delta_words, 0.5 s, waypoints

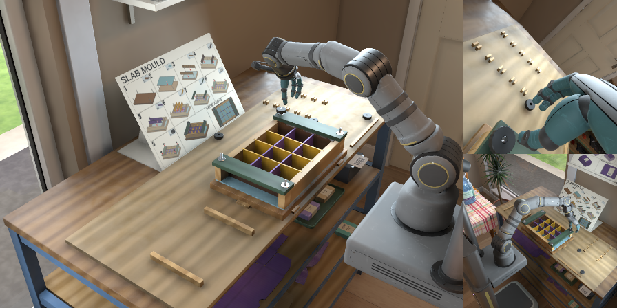R 176 736 1397, 0 100 0, 61 0 79, 40, tips 12 13 105, 20 66 105, 5 66 105. Base. Camera 879, 0 56 83, 100 1 0

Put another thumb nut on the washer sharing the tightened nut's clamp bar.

R right 92 down 94 away 65 cw 16 open 1t500500500i500501500m500500500 B500500500
